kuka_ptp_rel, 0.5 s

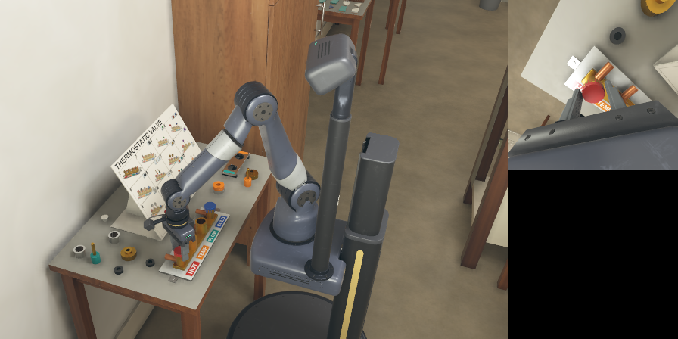R joints -42 30 101 0 50 -15, 349 265 67, 0 0 -100, 84 -54 0, 44. Torso joints 485. Base. Camera -205 1280 1218, 25 -77 -59, -95 -32 3

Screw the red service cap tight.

PTP_REL {A1 -0.14, A2 0.00, A3 -0.01, A4 -0.15, A5 0.07, A6 -64.34}
